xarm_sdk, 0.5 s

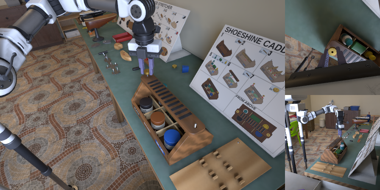R 687 -108 169, 0 1 -100, 54 -84 -1, 25. Base. Camera 369 -539 514, 41 63 -66, 79 -61 -9
arm.set_servo_cartesian([687.3, -107.6, 168.7, -179.6, -0.5, 32.9])
arm.set_gripper_position(190)
base.move(0.0, 0.0, 0.0)

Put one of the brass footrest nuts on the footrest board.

arm.set_servo_cartesian([687.4, -107.5, 155.3, -179.7, -0.4, 32.9])
arm.set_gripper_position(4)
base.move(0.1, 0.0, 0.0)
